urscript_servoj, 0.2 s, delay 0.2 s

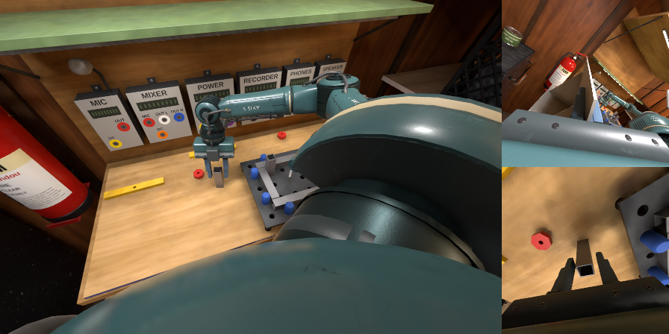R joints 64 60 -79 98 -92 82 84, 424 -291 74, -13 15 -98, -74 -67 0, 40. L joints 49 124 -77 88 26 83 98, 294 539 409, 70 -71 -1, -62 -62 48, 3. Torso joints 466. Base. Head -49 48. Camera 81 -59 552, 44 -50 -74, -75 -66 0
servoj([1.1257, 1.0493, -1.3758, 1.7119, -1.6107, 1.4281, 1.4657]) # right
rq_move(163) # right
servoj([0.8613, 2.1625, -1.3480, 1.5297, 0.4490, 1.4570, 1.7191]) # left
rq_move(248) # left
set_torso([0.466])
set_base([0.000, 0.000, 0.0000])
set_head([-0.8495, 0.8403])

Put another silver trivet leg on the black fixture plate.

rq_move(255) # right
servoj([0.8665, 2.1603, -1.3542, 1.5309, 0.4587, 1.4601, 1.7180]) # left
rq_move(254) # left
set_base([0.000, 0.000, -0.0002])
